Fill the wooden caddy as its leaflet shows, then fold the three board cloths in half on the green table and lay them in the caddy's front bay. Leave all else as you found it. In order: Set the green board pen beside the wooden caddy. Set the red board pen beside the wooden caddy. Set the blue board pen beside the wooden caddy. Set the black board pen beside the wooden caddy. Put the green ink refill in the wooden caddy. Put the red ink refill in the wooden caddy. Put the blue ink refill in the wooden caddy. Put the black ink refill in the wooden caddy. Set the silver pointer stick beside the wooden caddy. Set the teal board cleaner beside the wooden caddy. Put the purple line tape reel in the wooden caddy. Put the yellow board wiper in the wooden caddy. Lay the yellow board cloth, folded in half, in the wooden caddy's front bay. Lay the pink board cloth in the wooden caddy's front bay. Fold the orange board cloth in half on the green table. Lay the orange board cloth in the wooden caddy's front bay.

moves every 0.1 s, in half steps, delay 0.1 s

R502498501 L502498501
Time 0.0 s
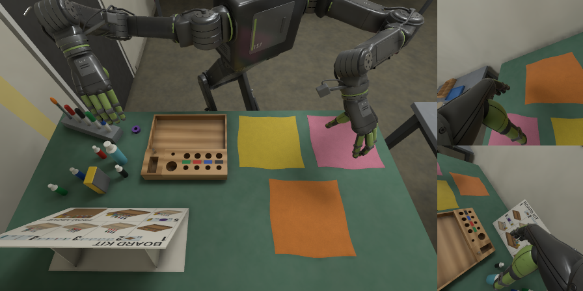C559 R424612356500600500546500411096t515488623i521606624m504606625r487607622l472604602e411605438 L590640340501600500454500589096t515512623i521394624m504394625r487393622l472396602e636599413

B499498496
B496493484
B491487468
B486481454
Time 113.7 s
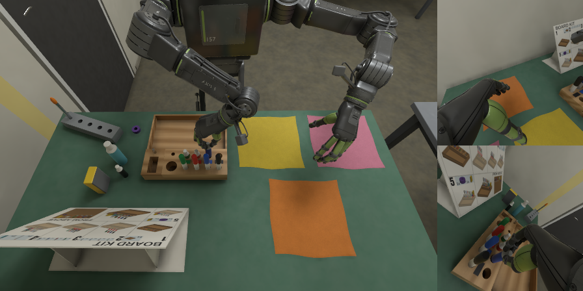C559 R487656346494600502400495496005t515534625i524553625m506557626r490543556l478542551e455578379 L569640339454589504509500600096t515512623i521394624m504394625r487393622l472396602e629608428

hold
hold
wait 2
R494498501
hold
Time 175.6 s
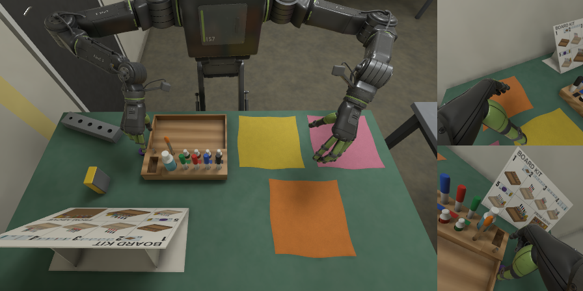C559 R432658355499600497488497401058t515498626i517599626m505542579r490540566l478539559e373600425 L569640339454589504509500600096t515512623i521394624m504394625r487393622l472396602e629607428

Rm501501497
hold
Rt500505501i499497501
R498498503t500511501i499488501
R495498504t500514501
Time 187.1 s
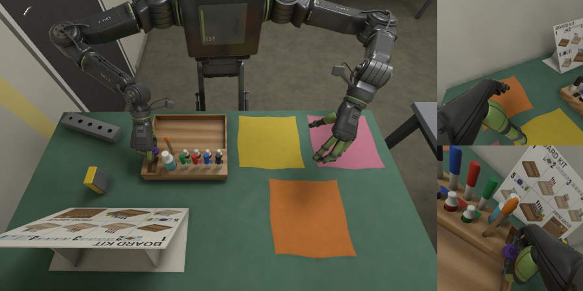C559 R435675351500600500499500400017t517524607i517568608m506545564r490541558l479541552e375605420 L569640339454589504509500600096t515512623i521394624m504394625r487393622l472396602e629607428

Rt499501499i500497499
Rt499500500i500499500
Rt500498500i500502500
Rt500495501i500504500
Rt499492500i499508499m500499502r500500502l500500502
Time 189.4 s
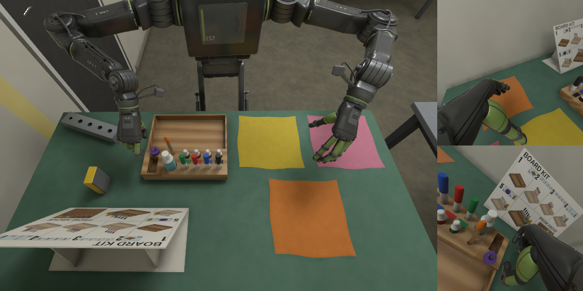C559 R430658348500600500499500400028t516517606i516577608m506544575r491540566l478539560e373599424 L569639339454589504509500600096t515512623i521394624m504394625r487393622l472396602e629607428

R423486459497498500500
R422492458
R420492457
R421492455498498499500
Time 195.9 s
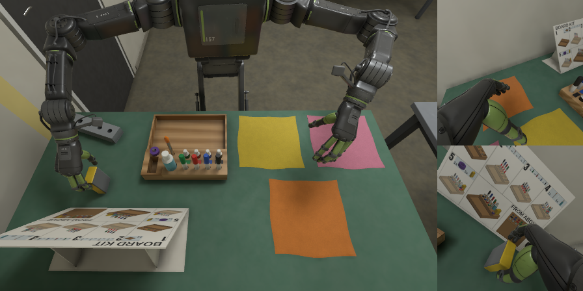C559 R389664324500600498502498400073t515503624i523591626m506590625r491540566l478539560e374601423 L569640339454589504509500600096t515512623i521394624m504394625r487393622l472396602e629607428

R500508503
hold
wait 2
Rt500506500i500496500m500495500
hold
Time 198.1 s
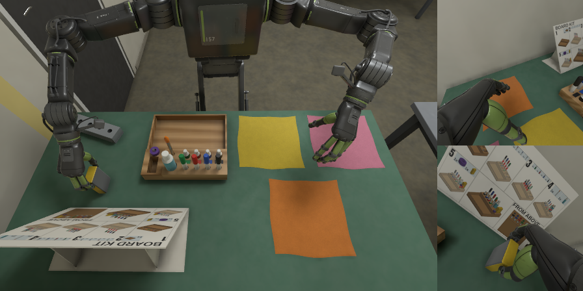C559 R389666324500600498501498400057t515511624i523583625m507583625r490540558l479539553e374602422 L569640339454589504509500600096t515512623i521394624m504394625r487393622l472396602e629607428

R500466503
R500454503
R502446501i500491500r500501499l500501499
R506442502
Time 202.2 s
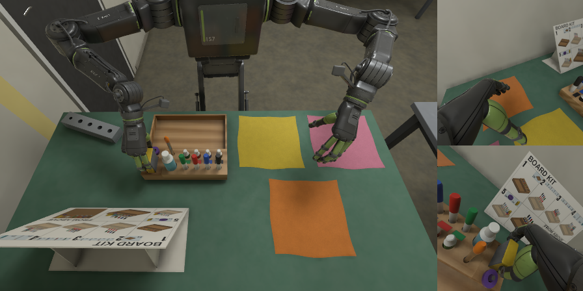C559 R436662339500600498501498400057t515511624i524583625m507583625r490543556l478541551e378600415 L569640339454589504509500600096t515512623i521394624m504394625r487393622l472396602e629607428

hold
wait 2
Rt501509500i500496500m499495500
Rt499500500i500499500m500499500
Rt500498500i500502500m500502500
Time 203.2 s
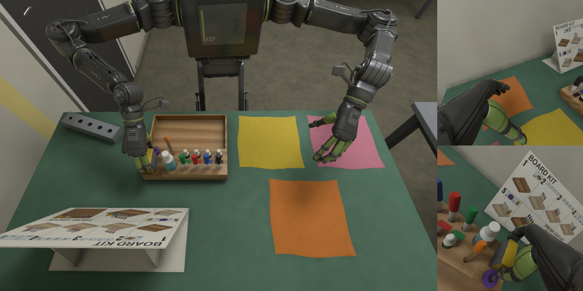C559 R436662339500600498501498400067t515506625i524588626m507588626r490543556l478541551e378600415 L569640339454589504509500600096t515512623i521394624m504394625r487393622l472396602e629607428

Rr500499504
hold
Rr500500502l500500502
Rr500500502
Rr500500502l500500502
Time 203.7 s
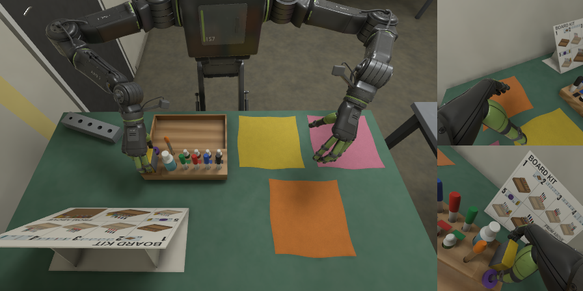C559 R436662339500600498501498400075t515502625i524591626m507592626r490540563l478539557e378600415 L569640339454589504509500600096t515512623i521394624m504394625r487393622l472396602e629607428

Rr500500502
R499494502r500500502l501500502 L498498503
R499484502r500500502 L492498507500502497500
R500468503 L485498514499502494500
R500450503e502478501 L475498521498504493500
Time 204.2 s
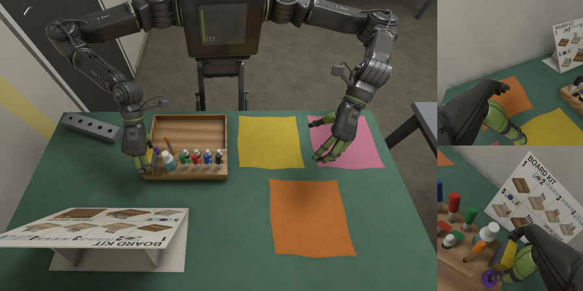C559 R436661339500600498501498400075t515502625i524591626m507592626r490540565l479539559e378600415 L568640339455589504510500600096t515512623i521394624m504394625r487393622l472396602e629607428

R499434502 L467500525497506490500
R500420503 L462500529497506488500
R504416508 L456498533497508488500
R513420517502498501500 L456500533498508486500
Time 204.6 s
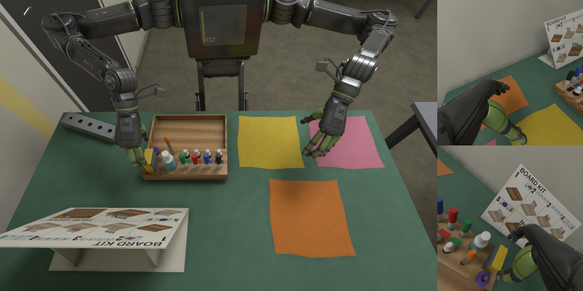C559 R436647339500600498501498400075t515502625i524591626m507592626r490540566l479539560e378595416 L562640344462592504513501599096t515512623i521394624m504394625r487393622l472396602e629607428

R528438530502490501500 L458502534498508486500
R544466545502480501500 L458502534497508488500
R553486556502474501500 L456502533495508486500
R557494561500474500500e502490501 L456502533496508485500
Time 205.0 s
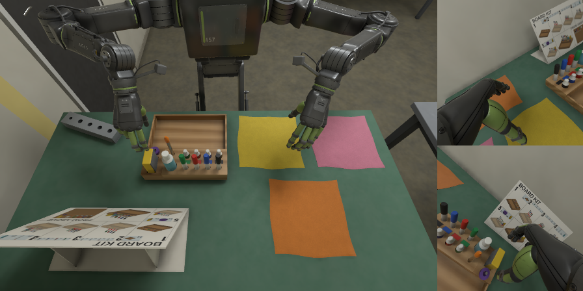C559 R443635347500600499512499401075t515502625i524591626m507592626r490540566l479539560e378591417 L551641352473596504520502598096t515512623i521394624m504394625r487393622l472396602e627606423

R557498561501474498500 L456500533498508486500
R556500558501472498500 L458500531497506488500
R557504554503474500500 L456502533497506488500
R560506546503478500500 L458502534498508486500
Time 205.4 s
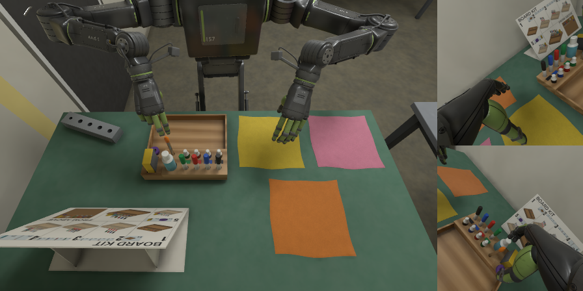C559 R454634358500600499529499404075t515502625i524591626m507592626r490540566l479539560e378590417 L543642357482598502525502597096t515512623i521394624m504394625r487393622l472396602e624606418

R566512538500484500500 L458502534498508486500
R572520530e540488445 L456502533498508486500
R572526520e548488438 L460502531497508488500
R565526510 L464502529498506489500
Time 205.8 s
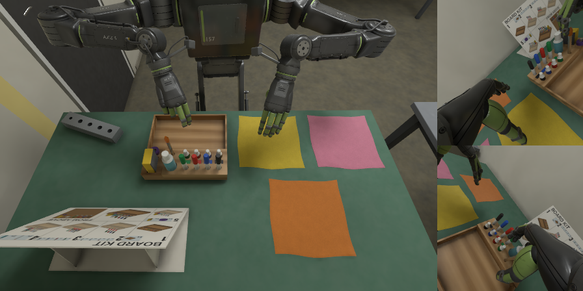C559 R470638367500600499541500409075t515502625i524591626m507592626r490540566l479539560e387588405 L533642365494600501531501595096t515512623i521394624m504394625r487393622l472396602e617605408

R549522504 L474500523499504492500
R532514501 L481498516499504494500
R518506503 L489498509
hold
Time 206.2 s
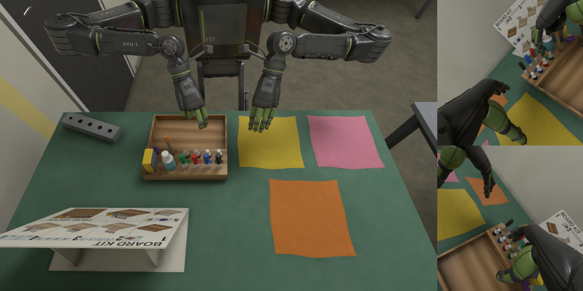C559 R480643368500600500540500409075t515502625i524591626m507592626r490540566l479539560e394588397 L528643369500600500534500594096t515512623i521394624m504394625r487393622l472396602e612604403

R500498503
L500498503
hold
B499503500
B495512498
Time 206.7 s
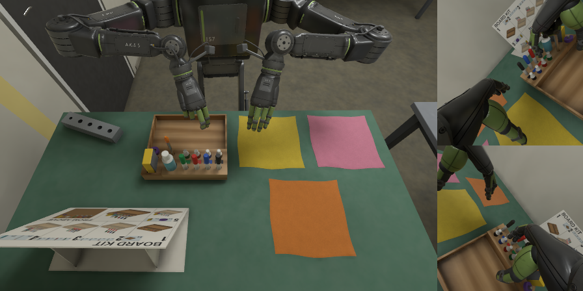C559 R480643368500600500540500408075t515502625i524591626m507592626r490540566l479539560e394588397 L528643369500600500534500594096t515512623i521394624m504394625r487393622l472396602e612604403

B489524497
B483536495
B479546495
B476552494
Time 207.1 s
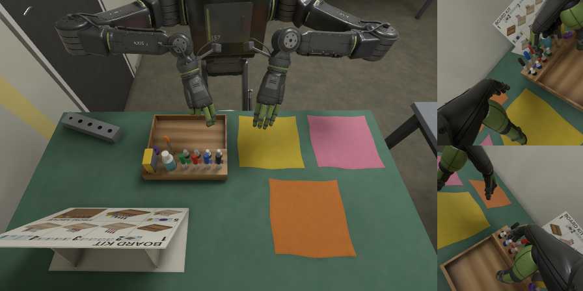C559 R488643372501600500539500408075t515502625i524591626m507592626r490540566l479539560e403588402 L535643373500600500535500594096t515512623i521394624m504394625r487393622l472396602e622604407

B475554493
B475553493
B477549493
B481543494
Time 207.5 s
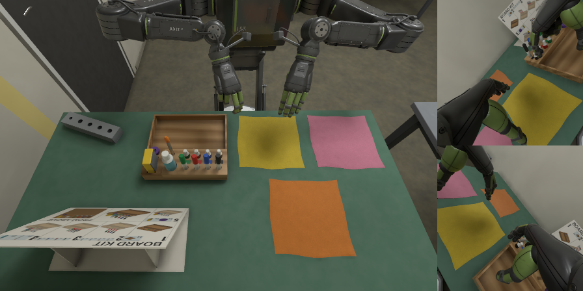C559 R513643386500600500537500407075t515502625i524591626m507592626r490540566l479539560e429588419 L560643386500600500537500593096t515512623i521394624m504394625r487393622l472396602e648604418

B485533496
B490522498
hold
hold
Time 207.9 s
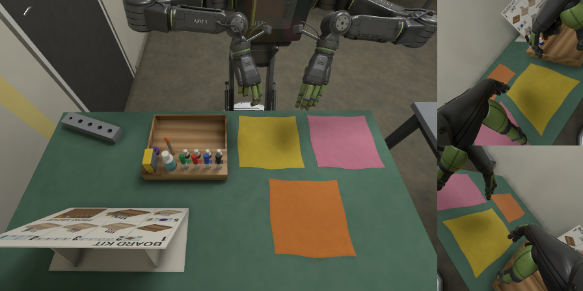C559 R525643392499600499536500407075t515502625i524591626m507592626r490540566l479539560e438589425 L573643391499600500538500592096t515512623i521394624m504394625r487393622l472396602e657604421

hold
hold
hold
hold
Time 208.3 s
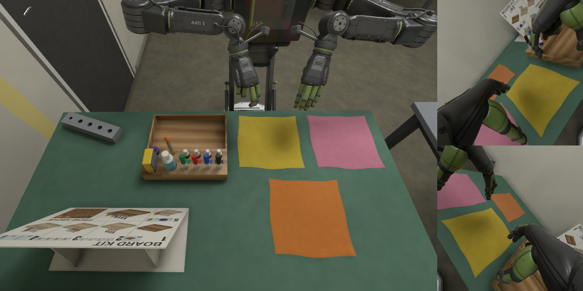C559 R523643391500600500536500407075t515502625i524591626m507592626r490540566l479539560e438589425 L570643390500600500539500592096t515512623i521394624m504394625r487393622l472396602e657604421

hold
hold
hold
hold
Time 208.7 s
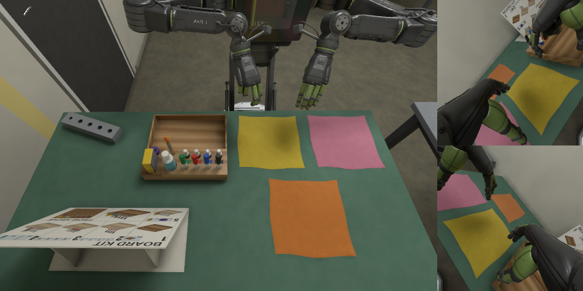C559 R524643392500600500536500407075t515502625i524591626m507592626r490540566l479539560e439588425 L572643391500600500538500592096t515512623i521394624m504394625r487393622l472396602e658604421

hold
Lr500501500
Li501500500m501500500r500518501l500505503
Li502500500r500547490l503533506
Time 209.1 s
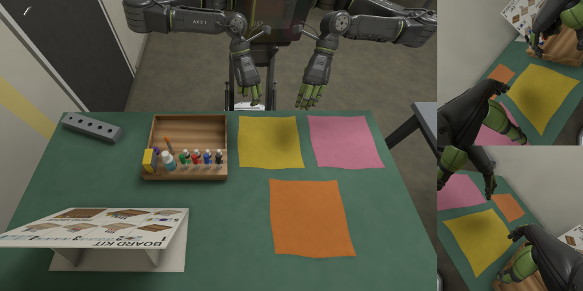C559 R524643392500600500536500407075t515502625i524591626m507592626r490540566l479539560e439588425 L572643391500600500538500592096t515512623i521394624m504394625r487394622l472396602e658604421

Li502500500m502500500r502562461l507560489
Lr503543450l507557460
Lr502517458l502529455
Ll500504471
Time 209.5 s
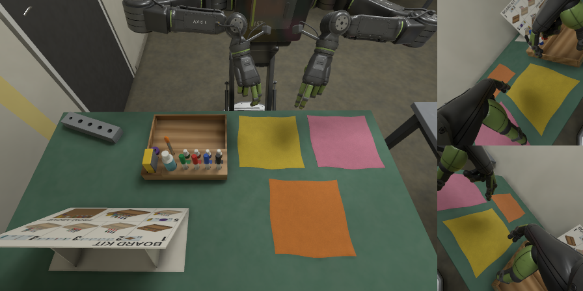C559 R524643392500600500536500407075t515502625i524591626m507592626r490540566l479539560e439588425 L571643391500600500538500592096t515512623i523394624m506394625r490459579l478462579e658604421

Ll500498489
Rt500504500i500496500m500495500 Lt500496501i501506501m500505500r500500498l501500496
R500504503t500511500i500489500m500488500 L500504503t500488501i500515501m500512500r500500499
R500510503t500511500i500489500m500488500 L500512503i500514501m500512500
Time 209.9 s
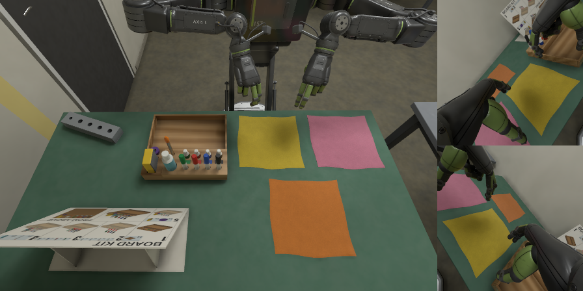C559 R524643392500600500536500407070t515504625i524589626m507589626r490540566l479539560e439588425 L571643391500600500538500592096t515510624i524399625m506397625r490460567l478461560e658604421

R502524504t500510500i500489500m500488500 L502524504t500487500i500511500m500512500
R504538505t500509500i500495500m500495500 L502536504t500488500i500511500m500512500
R504548505t500502500i500495500m500496500 L502548504t500487500i500511500m500512500
R504554505t500502500 L502556504t500487500i500511500m500512500
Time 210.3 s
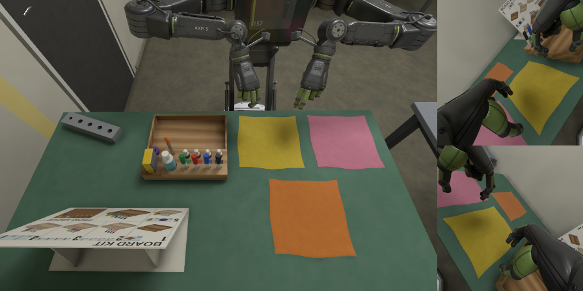C559 R525651392500600500536500407044t515517625i524577626m507576626r490540566l479539560e439594423 L572651391500600500538500592059t515491624i523418626m506415625r490460566l479461560e658609422

R504556505m500497499 L502558507t500497500i500501500m500501500
R501556506t500508499i499496499m500495499r500500499l500501499e505532494 L504558505t501486499i500506499m500506499r500500498l500499498
R501556506t500502500i499498500m500499500r500499500l500501500e506530492 L502556504t500497500i500503500m500505500r500500499l500500499
R504556505i500501500m500502501e508534493 L501556506t500497500m500505500e499516504
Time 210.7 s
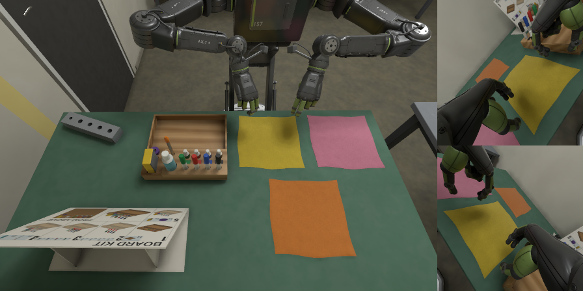C559 R525663393500600500536500407037t515520624i524573625m507572625r490540565l479539559e440599422 L572663392500600500539500592043t516481624i523424625m506422625r490460565l478461559e659614424

R504556505t500498500i500502500r500500501e508536493 L501556506t500496500i500503500m500502500e499528509
R502556507m500501500l500499500 L504558505t501482496i499509498m500507498r500500498l501499498
R504550505 L504552505t499501500i501500500m500501500r500500501l501500501
R502544504 L502544504i501497501
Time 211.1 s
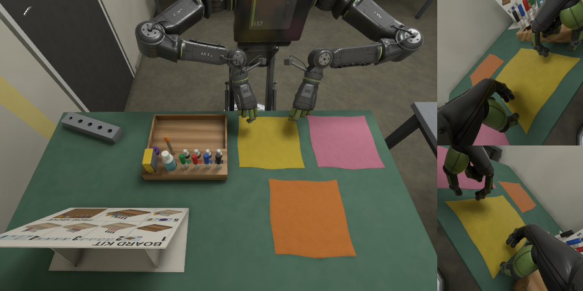C559 R526675394500600500536500407040t515519624i523574625m507574626r490540566l479539560e442607421 L573676393500600500539500592026t516470623i523431624m506428624r490460564l479461558e659621426

R500530503 L499532504t499511502i501495501
R502518504 L499518504
R500508503 L500508503
L502500501498500499500
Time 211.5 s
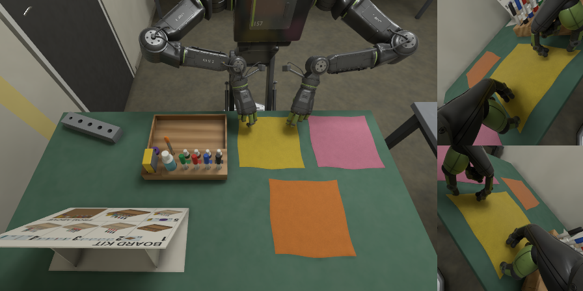C559 R526682394500600500536500407040t515519624i523574625m507574625r490540566l478539560e443612420 L573682393500600500539500592040t515481624i524426626m506426625r490460566l479461560e659625427

hold
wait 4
L500496503
hold
hold
